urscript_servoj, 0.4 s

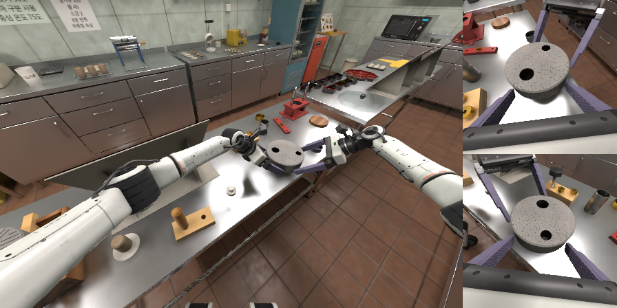R joints 57 43 -55 47 -69 71 -81, 617 -298 46, 25 66 -71, 93 -37 -2, 128. L joints 63 -3 -72 47 -102 43 -29, 615 -174 47, 28 -65 -71, -92 -39 0, 128. Torso joints 336. Base. Head 0 45. Camera 155 -1 547, 71 0 -71, 0 -100 0
servoj([0.9956, 0.7555, -0.9591, 0.8238, -1.2103, 1.2361, -1.4160]) # right
rq_move(0) # right
servoj([1.1081, -0.0579, -1.2607, 0.8223, -1.7817, 0.7568, -0.5025]) # left
rq_move(0) # left
set_torso([0.336])
set_base([0.000, 0.000, 0.0000])
set_head([0.0013, 0.7819])

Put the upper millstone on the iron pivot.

servoj([1.0334, 0.7865, -0.9455, 0.9267, -1.1871, 1.2719, -1.3568]) # right
rq_move(6) # right
servoj([1.1580, -0.0426, -1.2412, 0.9150, -1.7641, 0.7872, -0.4560]) # left
rq_move(6) # left
set_torso([0.337])
